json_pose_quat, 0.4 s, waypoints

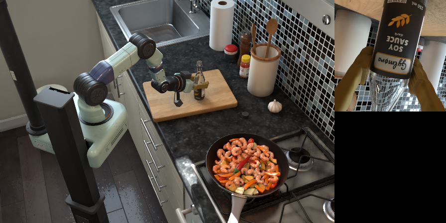R 484 -212 105, 81 -40 -42, 44 90 0, 41. Camera -687 -645 1081, 66 33 -67, 41 -91 -5
{"arm": {"position": [0.484, -0.212, 0.105], "rotation": [0.524, 0.194, 0.821, -0.121], "gripper": 0.041}}

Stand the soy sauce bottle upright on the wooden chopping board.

{"arm": {"position": [0.457, -0.202, 0.125], "gripper": 0.080}}
